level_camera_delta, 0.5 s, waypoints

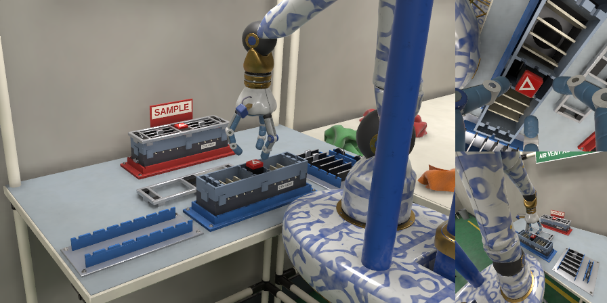R 70 426 1103, -1 100 0, -60 0 80, 54, tips 0 -35 147, 30 18 146, -30 18 147. Base. Camera 563, 1 37 93, 100 -2 0

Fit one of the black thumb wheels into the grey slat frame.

R500500500500500500499t500500500i500499500m500500500 B459498503
